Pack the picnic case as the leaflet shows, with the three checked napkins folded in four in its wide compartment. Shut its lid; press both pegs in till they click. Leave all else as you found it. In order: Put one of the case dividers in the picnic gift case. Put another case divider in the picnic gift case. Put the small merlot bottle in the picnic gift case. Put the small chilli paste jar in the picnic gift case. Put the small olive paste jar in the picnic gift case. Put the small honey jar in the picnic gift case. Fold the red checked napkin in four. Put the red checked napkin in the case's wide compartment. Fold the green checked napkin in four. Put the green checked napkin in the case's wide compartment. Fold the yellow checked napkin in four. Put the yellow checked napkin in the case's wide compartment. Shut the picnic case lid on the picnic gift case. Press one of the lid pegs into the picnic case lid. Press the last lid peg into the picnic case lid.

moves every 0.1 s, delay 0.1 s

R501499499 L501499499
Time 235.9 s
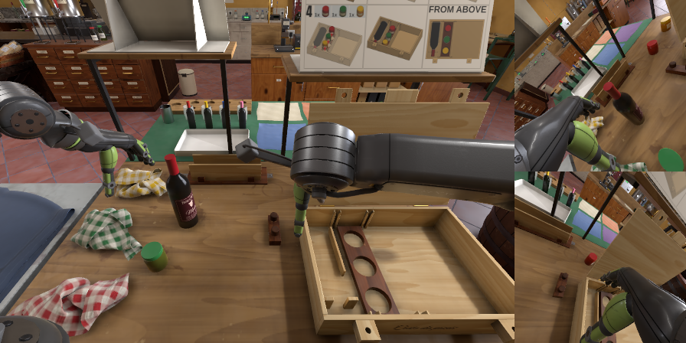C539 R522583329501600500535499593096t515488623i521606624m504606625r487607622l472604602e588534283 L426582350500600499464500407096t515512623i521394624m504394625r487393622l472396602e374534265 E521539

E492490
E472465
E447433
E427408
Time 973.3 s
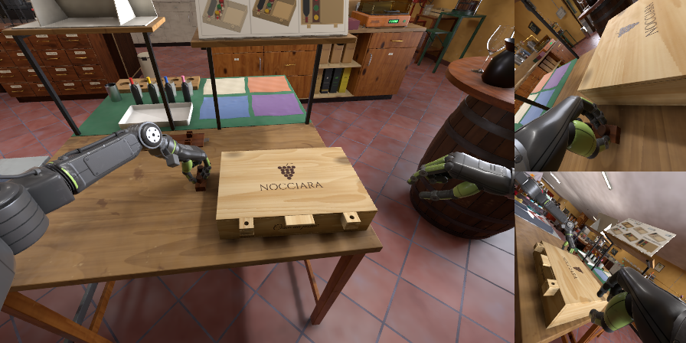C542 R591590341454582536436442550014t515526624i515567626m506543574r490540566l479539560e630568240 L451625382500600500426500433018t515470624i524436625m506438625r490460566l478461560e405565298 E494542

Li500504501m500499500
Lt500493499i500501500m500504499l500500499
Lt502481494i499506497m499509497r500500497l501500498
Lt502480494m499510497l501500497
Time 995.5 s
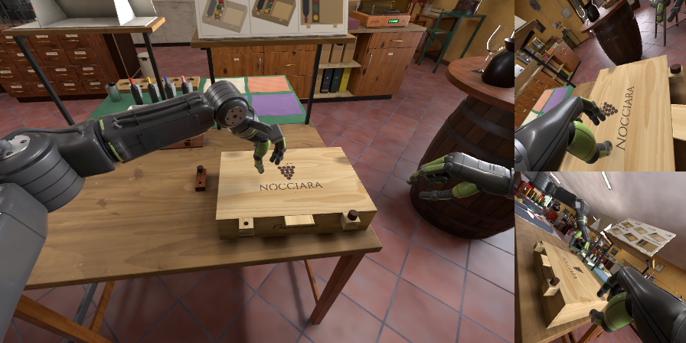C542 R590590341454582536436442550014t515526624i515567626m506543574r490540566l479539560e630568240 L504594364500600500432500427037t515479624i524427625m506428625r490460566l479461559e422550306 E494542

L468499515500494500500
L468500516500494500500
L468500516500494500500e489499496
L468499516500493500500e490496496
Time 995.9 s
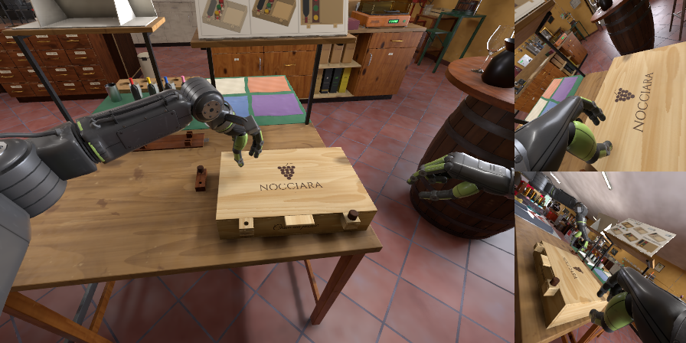C542 R590590341454582536436442550014t515526624i515567626m506543574r490540566l479539560e630568240 L490595371500600499439500421037t515479624i524427625m506428625r490460566l479461559e416551304 E494542

L468499516501493500500
L468500515501493501500
L468500516500493500500
L469501516500493500500
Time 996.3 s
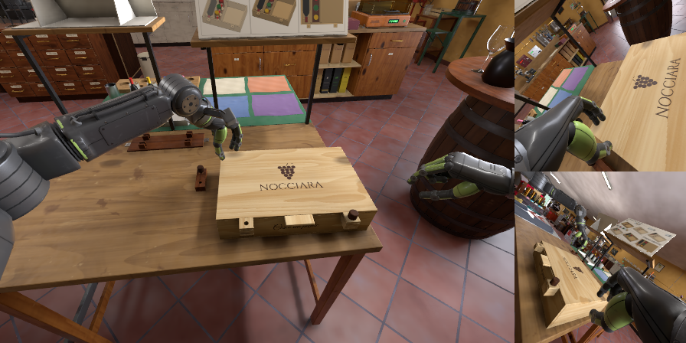C542 R590590341454582536436442550014t515526624i515567626m506543574r490540566l479539560e630568240 L477594378500600500448500415037t515479624i524427625m506428625r490460566l479461559e412550302 E494542

L468502516500493500500
L469504516500493500500
L470508516500493500500
L472513515501494500500
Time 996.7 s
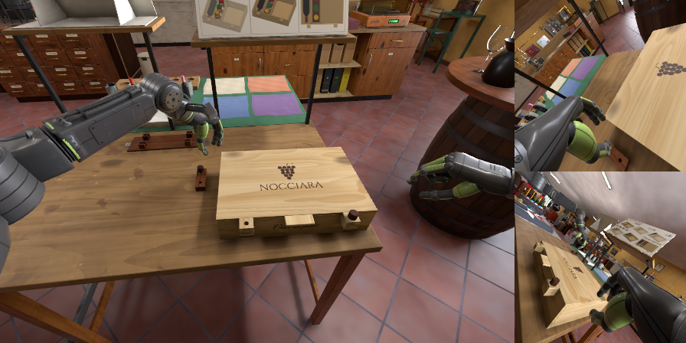C542 R590590341454582536436442550014t515526624i515567626m506543574r490540566l479539560e630568240 L463596386500600499457499410037t515479624i524427625m506428625r490460566l479461559e410552301 E494542

L473517514501494500500
L477521512500493500500
L481525510500493500500e505510503
L488525507e505509502
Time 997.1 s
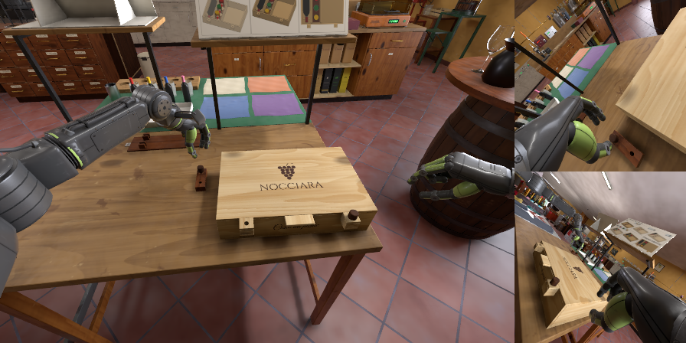C542 R591590341454582536436442550014t515526624i515567626m506543574r490540566l479539560e630568240 L453605392500600499467500406037t515479624i524427625m506428625r490460566l479461559e410556301 E494542

L494523504
L497518501
L498512500
L499505499
